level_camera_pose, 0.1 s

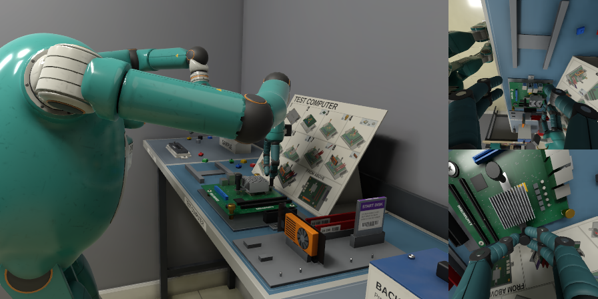R 138 297 1001, 0 100 -1, -2 1 100, 7, tips 0 -13 145, 12 11 146, -12 12 146. L -57 210 1187, 13 93 -36, 94 0 35, 68, tips 0 43 145, 12 -42 147, -12 -42 147. Base. Camera 1223, 0 23 97, 100 -2 0
R534574500500600499498501600007t500500500i500500500m500500500 L486553547513593464594500535068t500500500i500500500m500500500 B500500500

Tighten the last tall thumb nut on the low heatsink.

R534574501500600500487500599007t500499500i500501500m500501500 Lm500499500
